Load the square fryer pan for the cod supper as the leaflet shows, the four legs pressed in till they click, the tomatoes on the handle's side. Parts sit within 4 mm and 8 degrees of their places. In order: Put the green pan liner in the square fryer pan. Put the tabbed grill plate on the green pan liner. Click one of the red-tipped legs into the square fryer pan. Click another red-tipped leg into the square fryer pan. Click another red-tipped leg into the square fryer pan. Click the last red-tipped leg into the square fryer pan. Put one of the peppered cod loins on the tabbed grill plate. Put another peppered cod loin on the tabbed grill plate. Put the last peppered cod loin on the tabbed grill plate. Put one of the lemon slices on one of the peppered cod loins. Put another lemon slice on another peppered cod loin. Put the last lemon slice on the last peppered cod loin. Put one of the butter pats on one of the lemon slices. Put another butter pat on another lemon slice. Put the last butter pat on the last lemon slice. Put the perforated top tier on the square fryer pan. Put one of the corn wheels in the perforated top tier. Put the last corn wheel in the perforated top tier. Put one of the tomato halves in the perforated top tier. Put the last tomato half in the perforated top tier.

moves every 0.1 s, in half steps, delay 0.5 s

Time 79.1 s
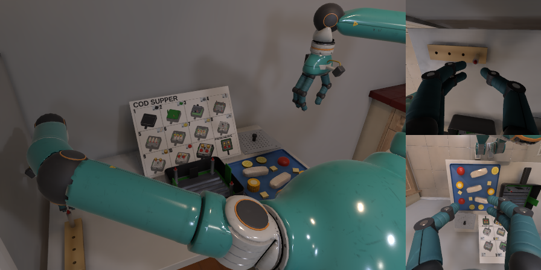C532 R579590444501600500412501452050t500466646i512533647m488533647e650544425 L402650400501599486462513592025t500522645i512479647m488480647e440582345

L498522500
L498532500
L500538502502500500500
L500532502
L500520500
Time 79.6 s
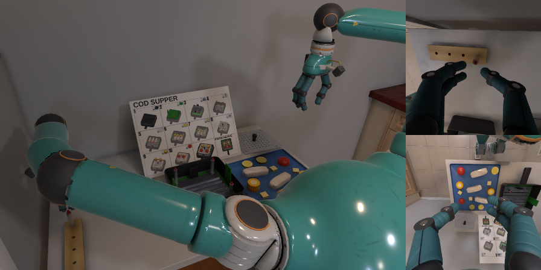C532 R579590444501600500412501452050t500466646i512533647m488533647e650544425 L402650400500599487462512592025t500522645i512479647m488480647e440582345

L500508500
hold
hold
Lt500496500i500504500m500504500
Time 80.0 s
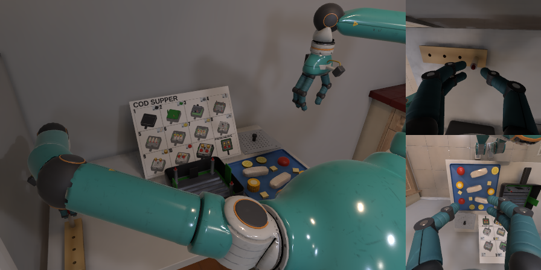C532 R579591444501600500412501452050t500466646i512533647m488533647e650544425 L401658401500599488462511592025t500522645i512479647m488480647e440585345

Li500505500m500505500
Lt500496500i500505500m500505500
Lt500496500i500505500m500505500
Lt500496500i500505500m500505500
Lt500496500i500505500m500505500
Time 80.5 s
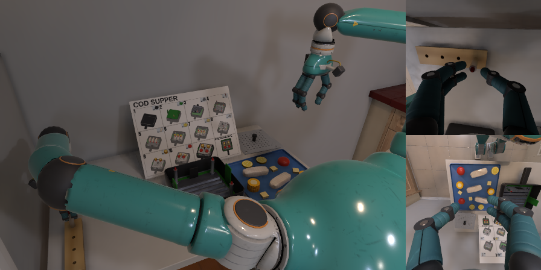C532 R579590444501600500412501452050t500466646i512533647m488533647e650544425 L401659401500599488462511592025t500522645i512480647m488480647e439585345

Lt500496500i500505500m500505500
Lt500501500i500501500m500505500
Lt500501500m500505500
L500502500t500499500i500502499m500503500
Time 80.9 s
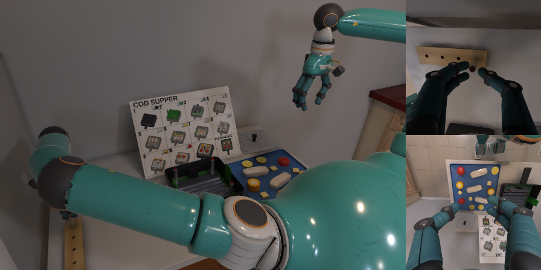C532 R579590444501600500412501452050t500466646i512533647m488533647e650544425 L401659401500599488462511592013t500516645i512485647m488486647e439585345

Lt500487495i500510496m500507496
Lt500476488i500519491m500515491
L500496500t500471482i500526487m500520488
L500480500t500474484i500527486m500514491
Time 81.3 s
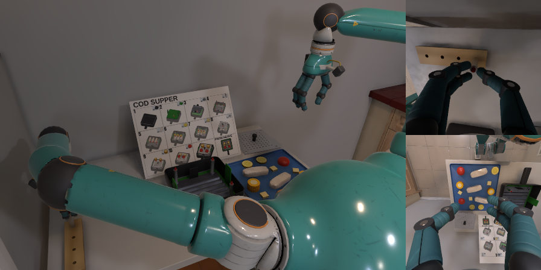C532 R579590444501600500412501452050t500466646i512533647m488533647e650544425 L401659401500599488462511592008t500515646i512488647m488492647e439585345

L504458503t500476486i500528486m500511494
L522434505i500529485
L543420508m500509495e510464483
L569434514e511466479
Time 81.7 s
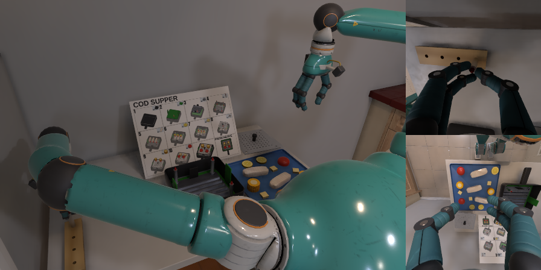C532 R579590444501600500412501452050t500466646i512533647m488533647e650544425 L401660401500599488462511592000t500510644i512488647m488502642e439586345

L588458518e509476479
L598478520e506482487
L602496518500498498500e505486493
L604500521
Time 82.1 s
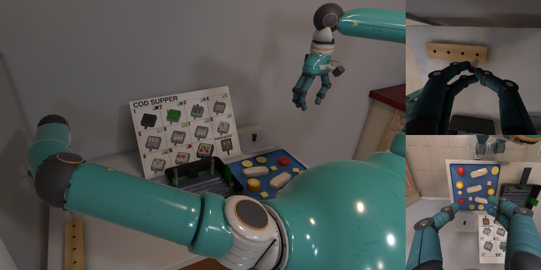C532 R579590444501600500412501452050t500466646i512533647m488533647e650544425 L404648401500599488462511592000t500509643i512487647m488504641e440583343

L606500521
L606498521
L606498523
L604500521
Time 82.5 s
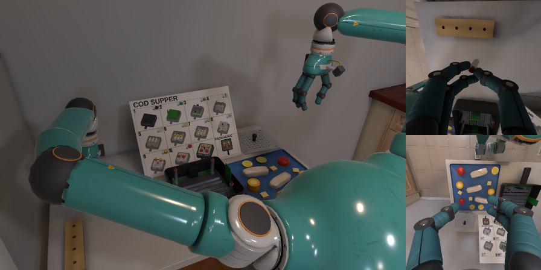C532 R579590444501600500412501452050t500466646i512533647m488533647e650544425 L424640405499599488462510592000t500509643i512487647m488504641e442577339

L604500521500498498500e515478538
L604498521t500478488i500530484e518476545
L604498521e521478551
L600504520e523480554
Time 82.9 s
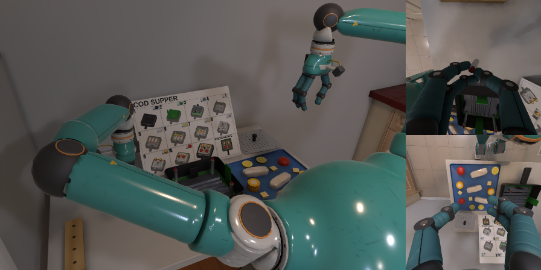C532 R579590444501600500412501452050t500466646i512533647m488533647e650544425 L448640409500599489461510592000t500509643i512487647m488504641e443574341

L596514520e526482558
L575534515e519498553
L545552508e509510540
L522548505
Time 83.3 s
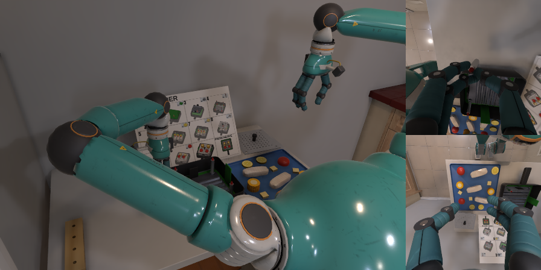C532 R579590444501600500412501452050t500466646i512533647m488533647e650545425 L471640414500599489460510591000t500509643i512487647m488504641e446570349

L506534501
L500518500500498500500
hold
L500500500
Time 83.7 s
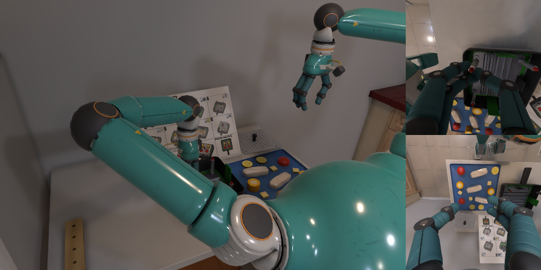C532 R579591444501600500412501452050t500466646i512533647m488533647e650544425 L490646417500599488460511591000t500509643i512487647m488504641e451566362

hold
Li500531483
hold
hold
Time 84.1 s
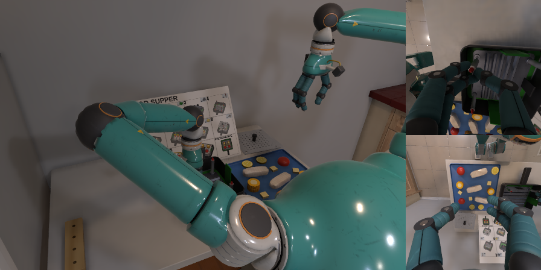C532 R579590444501600500412501452050t500466646i512533647m488533647e650545425 L492652418500599488460511591000t500509643i512487647m488504641e452569366

L500502502498500502500
L499506504494500501500
L499510506488500502500
L499514506486502502500
L499516504492500503500
L498516500498500502500
L500514498
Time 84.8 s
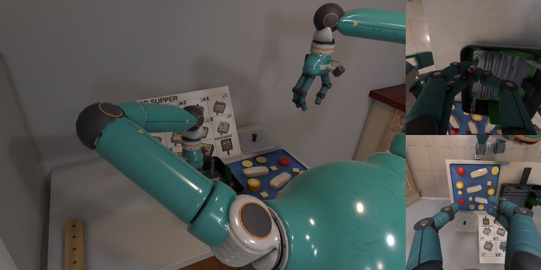C532 R579590444501600500412501452050t500466646i512533647m488533647e650545425 L492652418500599488460511591000t500509644i512488647m488504641e452569367

L500512500
L500512500
L500512500
L500514500
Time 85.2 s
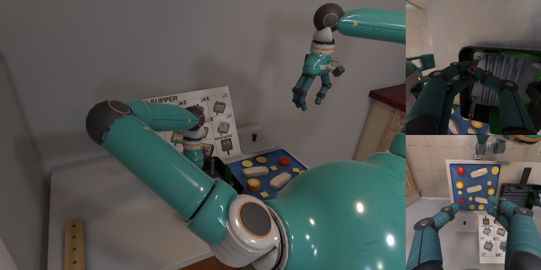C532 R579591444501600500412501452050t500466646i512533647m488533647e650545425 L491655419498598480460518590000t500509644i512488647m488504641e454570372

L500516500
L500518500t500478489i500531482
L498524500
L498522498
